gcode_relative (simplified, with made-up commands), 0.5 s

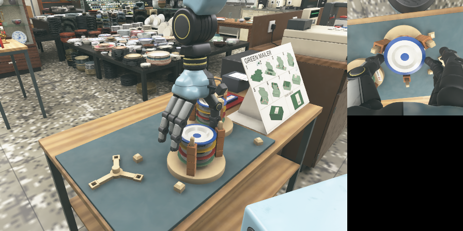R 570 95 131, -11 -1 -99, -26 97 2, 106, tips 0 -67 176, 30 94 176, 0 63 178, -30 94 176. Camera 54 342 480, 83 -29 -47, -33 -94 0

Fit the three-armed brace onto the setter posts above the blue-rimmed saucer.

G91 G1 X0.0 Y3.9 Z18.1 A0.0 B0.0 C-0.5 S123.2
M100 (thumb) 0.0 -5.8 -1.2
M100 (index) 0.0 22.4 -12.9
M100 (middle) 0.0 7.3 0.1
M100 (ring) 0.0 26.1 -15.9
